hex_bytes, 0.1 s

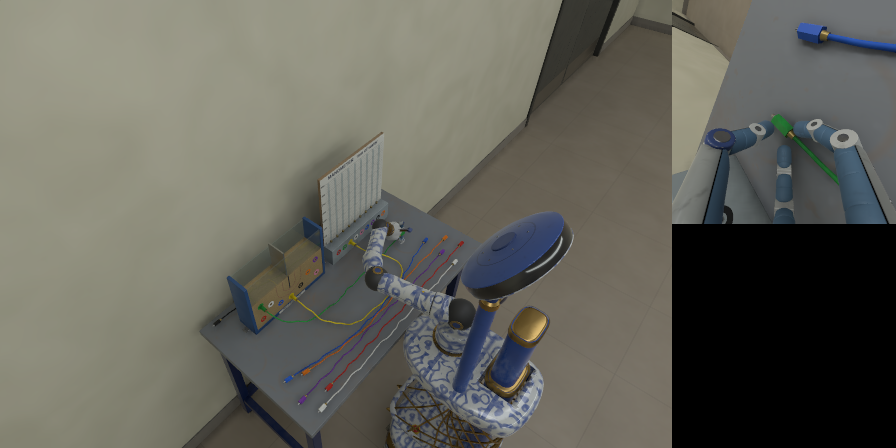R 263 1739 1579, 43 74 51, -48 67 -56, 27, tips 0 -22 147, 18 11 146, -19 11 147. Base. Camera 1768, -2 72 69, 100 3 0

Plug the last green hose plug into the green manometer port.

806827835800800800CFC800800800800800800800800800800800800
